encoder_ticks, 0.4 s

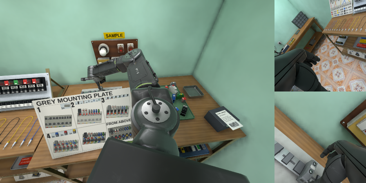R joints 91 72 -117 73 57 -57 89, 505 -611 879, 0 0 -100, 37 -93 -1, 42, tips 12 2 104, 12 76 105, 6 37 57, -9 35 50, -18 33 46. L joints 141 61 -122 114 88 -69 52, 507 257 1162, 0 0 -100, -100 0 0, 81, tips 13 10 103, 18 -89 104, 3 -90 105, -11 -90 102, -24 -88 86. Torso joints 728. Base. Head -75 43. Camera 75 -81 1403, 19 -71 -68, -97 -26 0
3078,2867,722,2880,2696,1397,3055,42,12,2,104,12,76,105,6,37,57,-9,35,50,-18,33,46,3650,2738,655,3346,3048,1267,2639,81,13,10,103,18,-89,104,3,-90,105,-11,-90,102,-24,-88,86,728,0,0,2048,1195,2538

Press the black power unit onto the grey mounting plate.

3129,3138,771,3154,2607,1355,3045,40,12,3,104,12,76,105,6,37,61,-9,34,54,-18,32,49,3649,2738,654,3345,3048,1267,2639,81,13,10,103,18,-89,104,3,-90,105,-11,-90,102,-24,-88,86,728,0,0,2048,1195,2538
